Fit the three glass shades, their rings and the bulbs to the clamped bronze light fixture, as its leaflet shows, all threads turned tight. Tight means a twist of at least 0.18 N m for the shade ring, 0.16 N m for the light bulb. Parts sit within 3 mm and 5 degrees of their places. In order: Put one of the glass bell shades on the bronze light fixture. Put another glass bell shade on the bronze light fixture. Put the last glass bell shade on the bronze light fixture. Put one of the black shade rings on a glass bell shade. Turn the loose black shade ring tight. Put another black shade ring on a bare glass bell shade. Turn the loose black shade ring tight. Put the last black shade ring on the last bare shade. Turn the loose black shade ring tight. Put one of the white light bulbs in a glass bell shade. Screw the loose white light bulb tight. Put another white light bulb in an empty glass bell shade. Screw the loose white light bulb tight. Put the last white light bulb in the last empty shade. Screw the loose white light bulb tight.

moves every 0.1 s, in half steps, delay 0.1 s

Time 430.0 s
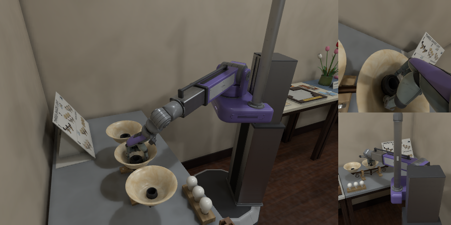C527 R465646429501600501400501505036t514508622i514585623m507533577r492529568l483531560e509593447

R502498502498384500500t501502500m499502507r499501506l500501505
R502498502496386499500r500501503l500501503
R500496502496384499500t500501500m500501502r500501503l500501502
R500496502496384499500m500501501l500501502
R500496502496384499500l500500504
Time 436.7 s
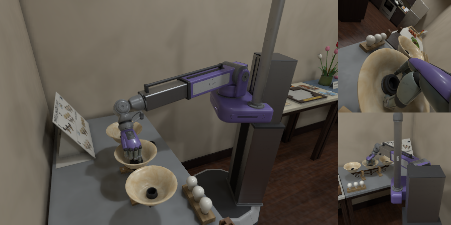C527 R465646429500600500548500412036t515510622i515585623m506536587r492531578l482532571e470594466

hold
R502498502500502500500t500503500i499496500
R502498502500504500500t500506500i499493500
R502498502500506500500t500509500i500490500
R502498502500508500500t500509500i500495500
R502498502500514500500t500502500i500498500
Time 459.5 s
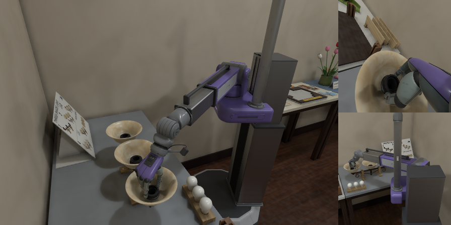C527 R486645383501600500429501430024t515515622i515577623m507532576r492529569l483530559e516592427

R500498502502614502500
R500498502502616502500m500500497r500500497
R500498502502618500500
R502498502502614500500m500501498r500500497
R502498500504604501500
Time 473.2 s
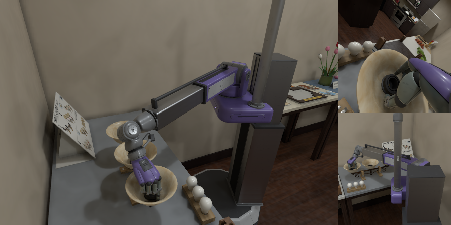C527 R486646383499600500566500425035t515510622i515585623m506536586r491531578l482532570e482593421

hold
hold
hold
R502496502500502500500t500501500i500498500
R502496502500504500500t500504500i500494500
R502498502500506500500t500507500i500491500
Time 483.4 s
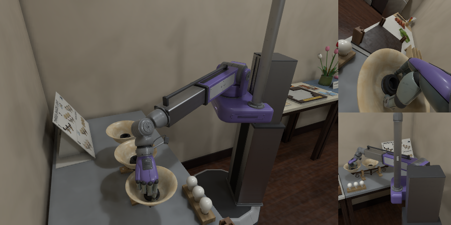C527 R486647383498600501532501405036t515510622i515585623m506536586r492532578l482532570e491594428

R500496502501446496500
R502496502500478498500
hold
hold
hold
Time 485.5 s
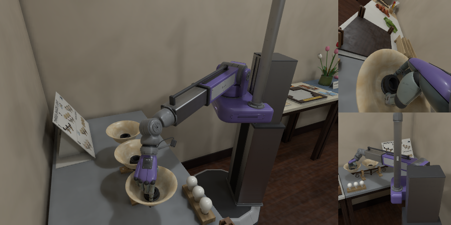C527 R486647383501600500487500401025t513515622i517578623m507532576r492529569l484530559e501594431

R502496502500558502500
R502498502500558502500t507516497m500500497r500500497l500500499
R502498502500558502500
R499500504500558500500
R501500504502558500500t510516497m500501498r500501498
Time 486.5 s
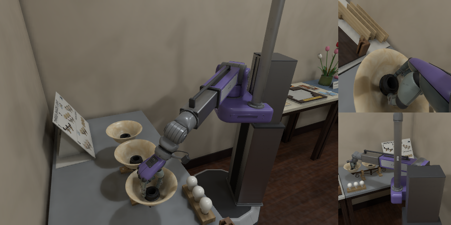C527 R485646384500600499415499447022t508517621i516576623m507532569r492529564l483531556e520594424

hold
hold
R504498499t515516497i499484497
hold
Rt512514498i500486498
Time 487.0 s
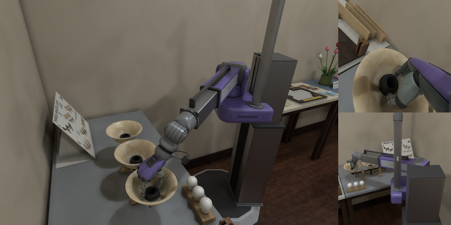C527 R485646384499600500415499447023t510516621i515576623m507532569r492529564l483531556e520594424

Rt507506500i501494500
R504496499t500499500i501500500r500500499
Ri501500500r500500499
R504494499i501501500r499500500
R504494501500500500500t502499500r499500500
Rt502498500i501501500r500501500
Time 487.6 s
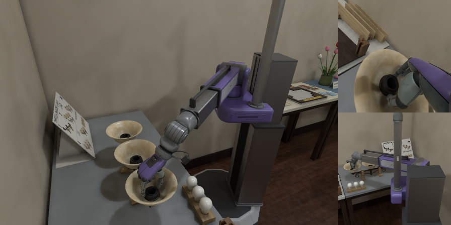C527 R485646384499600499415499447026t508514622i516578623m507532569r492529564l483531556e520593424

Rt502494500i500506500m500500503r500500502l500500502
Rt504491500i500511499m500502508r500499505l500500505
Rt504495500i499508499m500502509r500499507l500499507
Rt504499500i499503499m500502509r499502509l500501509
Rt502502500i499499500m500502508l500501505
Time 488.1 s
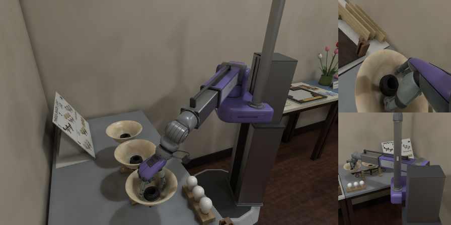C527 R485645384499600500415499447039t513506622i516588622m507534577r492528570l483530562e520593424

R497498504m499502507r499502505l500501503
Rt501501500m499501505r500501503l500501502
Rm500501503l500501505
hold
hold
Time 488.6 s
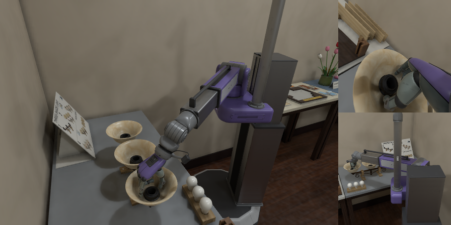C527 R485646384499600500415499447038t515508622i515587622m506536586r492531577l482532569e520593424

R502480502t500499500i500501500m500500501
R502460500498500502500
R507444495488498508500i500501500
R514440491479496514500
R527438485472494519500
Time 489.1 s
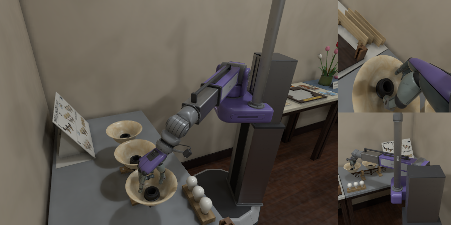C527 R486638383496600495416494447039t515508622i515588622m506536587r492531578l482532570e521589425

R537440479467492520500
R554448476467490522500
R570460477467488520500
R588478487472486517500
R604496498479484512500
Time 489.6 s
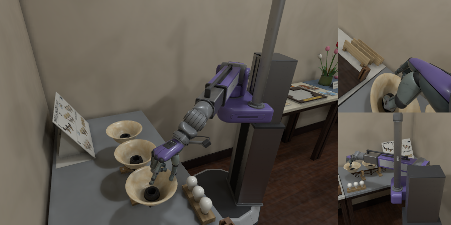C527 R498625377481593468424466445039t515508622i515588622m506536587r492531578l482532570e535586433

R607520513489482506500
R605538525498482502500
R599550536506482499500
R595558544512482500500
R586566548509482504500
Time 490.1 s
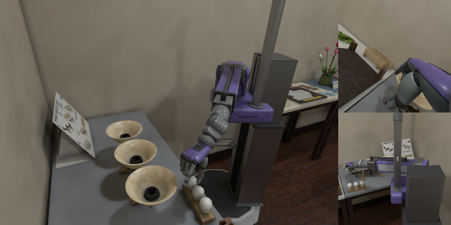C527 R523632381482591462434460436039t515508622i515588622m506536587r492531578l482532570e555594443

R578570550503484507500
R560564545499488504500
R544552533499492504500
R523530519
R509514508
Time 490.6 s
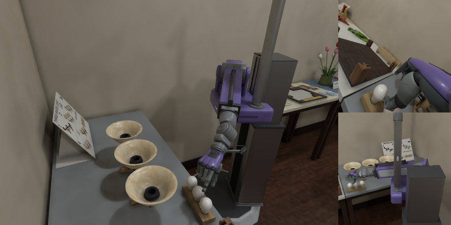C527 R539648391481590461443458429039t515508622i515588622m506536587r492531578l482532570e567606455

R500508500
R499512496
R496510497
hold
R498500502
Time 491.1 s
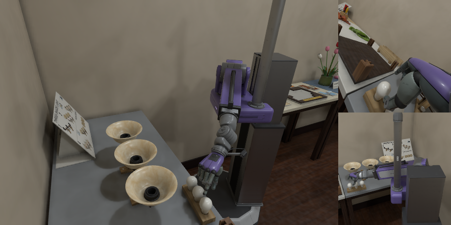C527 R540650391482590462443458429039t515508622i515588622m506536587r492531578l482532570e568609455

hold
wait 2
R493520493t500502501i500491501
R489544485500498500500t500506501i500487501
R487554481t500509500i500485500
R489544484t500509500i500492500
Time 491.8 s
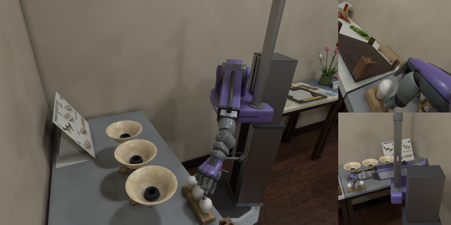C527 R538656388482591462444458429031t515511622i515578623m506536587r492531578l482532570e567613453

R492530488i500496500
R495520493t500505500
R498510498t500497499i500493499
Rt501504499i502483498m500499497r500499497l501500498
Rt501514497i503476496m500498496r500499496l501499496
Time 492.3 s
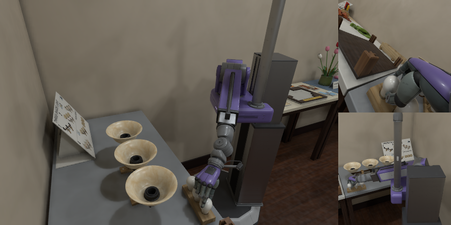C527 R537662386482590461444458428024t515515622i515573623m506536587r492531578l482532570e565620450

Rt502521496i503478496m500498496r500499496l502499496
Rt502525494i503478495m500498496r500499496l502499496
Rm500498496r500499496l501500496
Rt501523495i503477495m500498496r500499496l501499496
Rt501521495m500499496r500499496l501499496
Rm500499496r500499496l501500496
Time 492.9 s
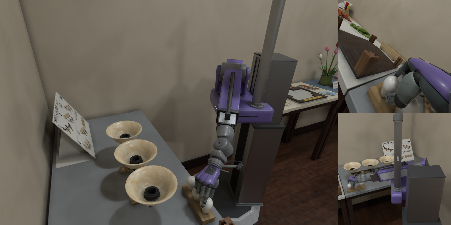C527 R537662386482591462444459428021t515515622i515570623m507533580r492530572l484531563e565620450

Rm500499496r500499496
Rm500499496r500499496
R498490502m500499496r500499496l500501499
R500472502
R498448502500498500500m500500497r500500497l500500499
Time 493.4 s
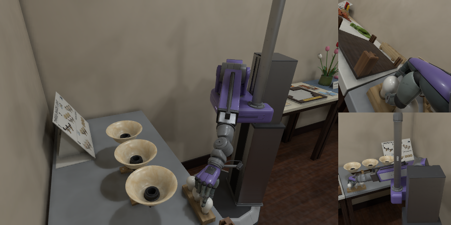C527 R537661386482591462444459428020t515515622i515570623m507531574r492528567l484531558e565619450

R494426501502492500500
R485416501504486499500
R477412502507478497500m500501498r500501498
R469414500507470497500
R460408498505464497500
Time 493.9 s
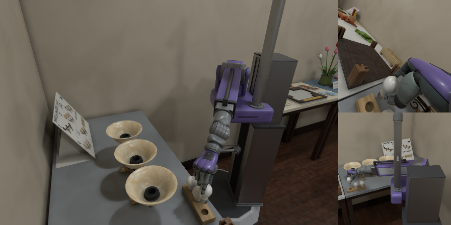C527 R534643386487592463452462421020t515515622i515569623m507532571r492528565l483531557e560604451

R451408498503462496500
R443410499503462496500
R435416497503462496500
R427424498500460498500t501522495r499500498
R419436496498460498500
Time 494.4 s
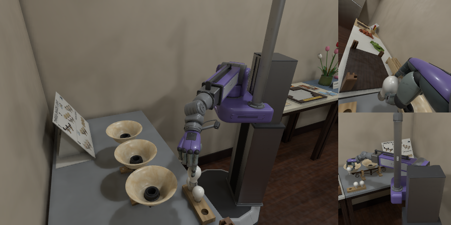C527 R521621385501594465478466408020t515515622i515569623m507533570r493529565l483531557e538585451

R413452497496462497500
R409468496494462499500
R407486498492462498500
R411510498492464498500
R414532499492466498500t502523494
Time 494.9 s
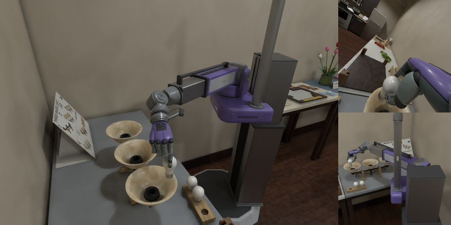C527 R499613384514592464509463408020t514515622i515568623m507533570r492528564l483531556e506577446

R427546498492472500500
R451550498496482501500
R475542501498490500500t502521495
R491532502
R497522504
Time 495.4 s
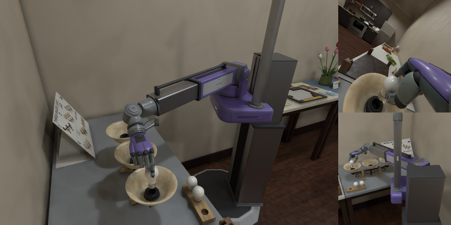C527 R486624383521591463526459413019t514516622i515568623m507533570r492528564l483531556e484588442

R502512502
R502506502
hold
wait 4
R502496502i503480495
hold
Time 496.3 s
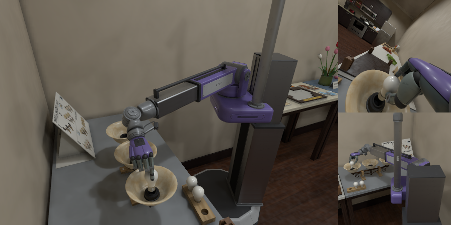C527 R486627383521591463526459413019t514516622i515568623m507533570r492528564l483531556e483591442

R502496500
hold
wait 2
R502498502502500500500
R500502500510498500500
R498506498516498499500
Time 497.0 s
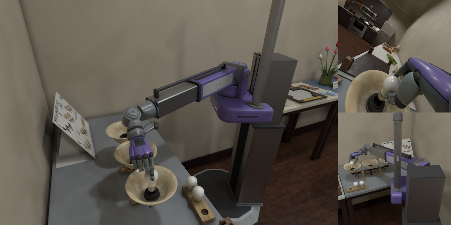C527 R486626383521591464526459412019t515516622i515568623m507533570r492528564l483531556e483591442

R498508498516498501500
R500508500
R502510502
R502510502
R502510500
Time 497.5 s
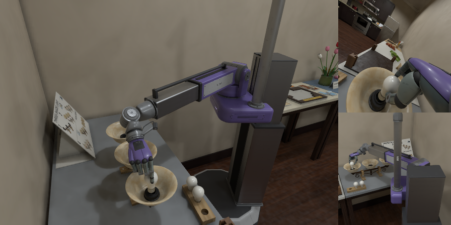C527 R485629383521594473527467409019t515516622i515568623m507533570r492528564l483531556e482590438

R502508500
R502508502
R502506502
R502504502
hold
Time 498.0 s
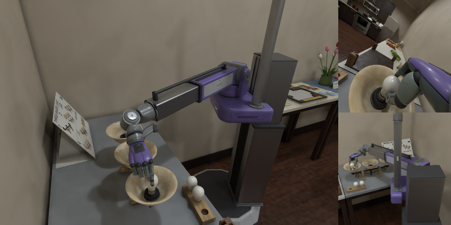C527 R486632383521594473527467409019t515516622i515568623m507533570r492528564l483531556e482592438

hold
Rt501515497i502485497r500500499
Rt501504499i501495499
R500500500500498500500t500499500i500499500r499500500
R502500500502496502500i500499500r499500500
R502498500509488508500t500499500i500499500r500500499
R504496501513480515500t499499500i500499500r500500499
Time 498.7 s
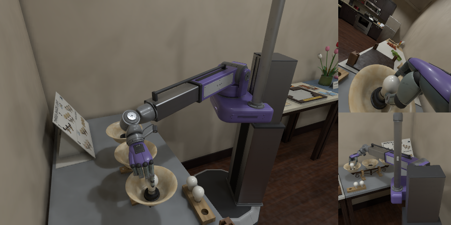C527 R486632383521594474529469410023t515514622i515572623m507533570r492528565l483530557e482592437

R504496501517476518500t499497500i500501500
R506496501516476520500t500494500i501507500m500500503r500500503l500501504
R504494503516476520500t500494500i501511500m500502511r500501506l500500505
R504494501516474520500t500498500m500501508l499501510
R506496501517476518500t500502500i500504500m500500508r499503506l500500505
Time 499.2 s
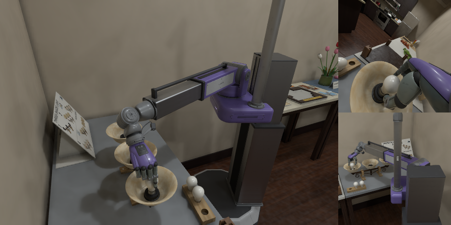C527 R486632383509599491551487415034t515508622i515581623m507533576r492529569l483531560e482586429

R506496501515478517500t500503500m499502508r499502505
R504496503510484512500t500503500m499503507r499502504l500501502
R502496500r500501503l500501503
Rr500500503l500501506
Rm500500501l500501505
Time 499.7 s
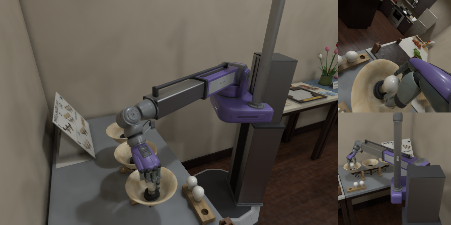C527 R486632383500600500562500422033t515512622i515583623m506536586r491532576l482532566e483581422

Rm500500501l500501502
R502498502500502500500t500502500i499498500l500501502
R502498502500504500500t501505500i500495500
R502498502500506500500t501509500i500492500l500500501
R502498502500506500500t500510500i500490500
R502498502500510500500t500497500i500494500
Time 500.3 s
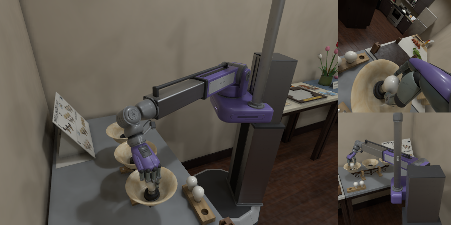C527 R486632383500600500561500420026t515516622i515578623m506536587r491531578l482532570e484581422

R502498500498518500500t500503499i500498500m500500499r500500499l501500500
R502498502500540500500t502512497i501490499m500498496r500499496l501499497
R500498502500568500500t503522495i502483498l502499496
R502498502500590500500t503520495i502483497m500498496r500499496
R502498502500604502500t503524494i502477496m501498496r500499496l502500496
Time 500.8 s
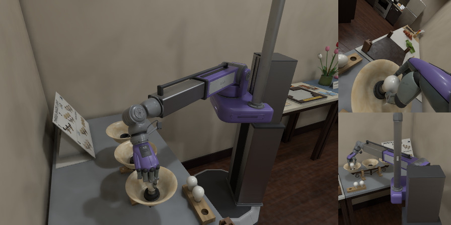C527 R486632383500600501536501407022t514517622i516575623m506535584r491531576l482531567e489581427

R502498502500610502500t503524494m501498496r500499496l501499496
R502498502500614502500m500499496r500499496l501499496
R502498502500614502500m500499496r500499496l501499496
R502498502499614504500i503476495m500499496r500499496
R502498502499614504500m500499496r500499496l500500497
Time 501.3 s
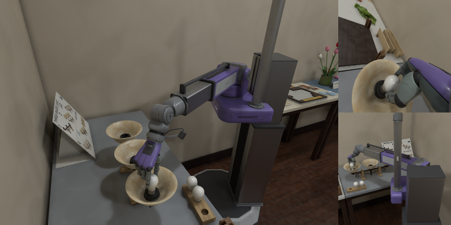C527 R486632383502600501447501415020t514519622i515575623m507533578r492529571l484530561e511581429

R502498502502612502500m500499496r500499496
R502498502502614502500
R502496502502616502500m500500497r500500496l500501499
R502496502502614502500
R502498502502616500500
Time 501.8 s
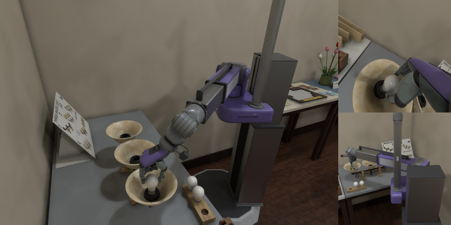C527 R486632383501600499400501496019t515519622i515575623m507531573r492528567l483530558e525581412

R502496502502608500500m500501498r500501497
R502496502504600501500
R502496502504572501500
R502496500502538498500
R502496502
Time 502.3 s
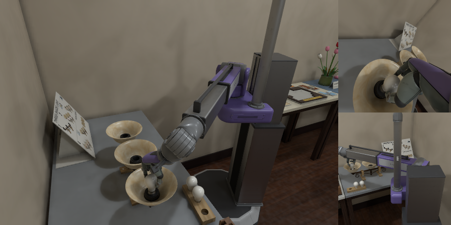C527 R486632384499600500432500573020t515519622i515575623m507532570r492529564l483531557e519582389

hold
hold
R502496502500498500500t501512498i501488499r500500499
R502496502500494500500t499500500i500499500r500500501l501500500
R502496502500486500500t500499500i500501500r499500500l500500499
R502498502500474500500r500500499l499500500
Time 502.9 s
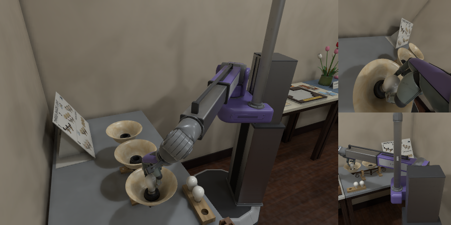C527 R486632384500600500435500576021t515518622i515576623m507533570r492529564l483531557e518581388

R502498502500446500500t500499500i501500500r500500499l500500501
R500498502500420502500i500501500l500500501
R500498502500402502500t499495500i500504500m500500501r500500501
R500498502498392500500t500496500i500505500m500501508r500501507l500500505
R500498502498388500500t500497500i500503500m500501511r500501506l501499507
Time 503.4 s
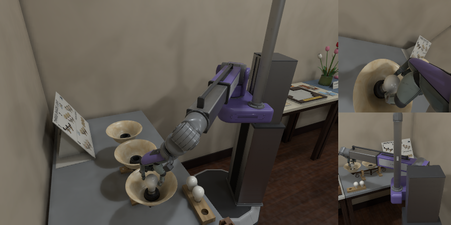C527 R486632383500600501406500533025t515516622i515579623m507533570r492529565l482531557e524582401

R502496502498384502500m500502511l500500506
R500496502498386502500m499503508r499502507l500502506
R500498502496386499500m499503506r499501507l500502505
R500498502496386499500t500501500r499500505l500501504
R499496504496386499500t500501500r500501503l500501505
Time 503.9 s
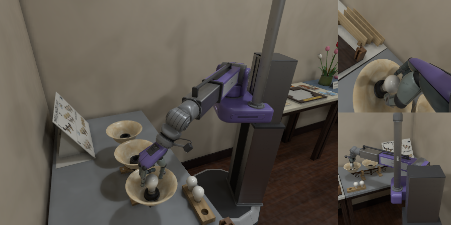C527 R486632383500600502420501441031t515513622i516582623m506535584r491531575l482532566e519581424

R500496502498384500500m500500501
R498496502498384498500l500500502
R498498500496386497500m500500501l500500501
R500496502496388497500l500500501
R500496502498396498500
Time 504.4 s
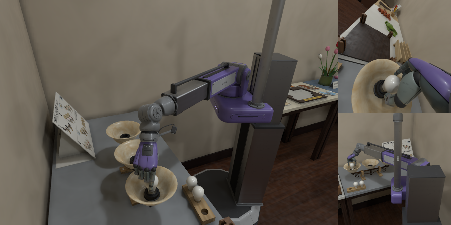C527 R486632383499600501506501400031t515513622i516582623m506536586r491532579l482532570e498581430

R502496502499410496500
R500498502501444496500
hold
R502496502500496498500
hold
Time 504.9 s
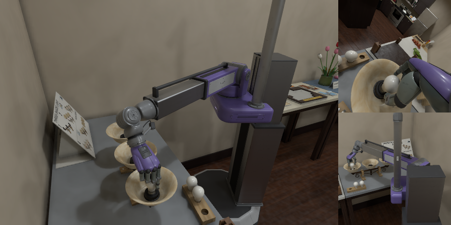C527 R486632383500600500562500422030t515513622i516582623m506536587r491532579l482532570e483582422

hold
R500498502500502500500t500503500i499497500
R500500502500504500500t500506500i499494500
R502498502500506500500t500509500i500491500
R502498502500508500500t500509500i500491500
